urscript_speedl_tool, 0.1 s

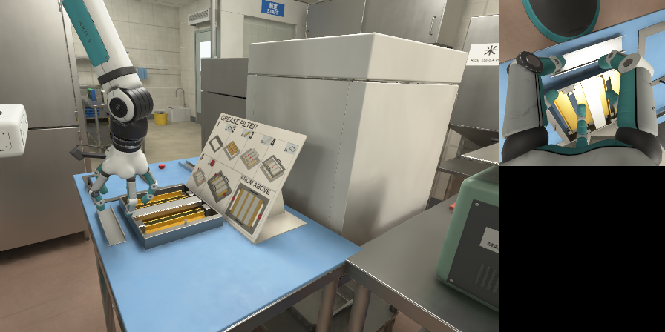R -307 312 640, -25 95 18, 56 -1 83, 90, tips 0 -53 147, 50 -16 146, 31 43 147, -31 43 147, -50 -16 147. Base. Camera 408, 1 32 95, 100 -4 0

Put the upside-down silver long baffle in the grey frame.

speedl(in_tool([-0.018, -0.076, 0.018, -0.31, 0.76, 1.61]), a=5)
rq_move(110)
set_thumb([0.000, 0.000, 0.000])
set_index([0.000, 0.000, 0.000])
set_middle([0.000, 0.000, 0.000])
set_ring([0.000, 0.000, 0.000])
set_little([0.000, 0.000, 0.000])
set_base([0.000, 0.000, 0.00])
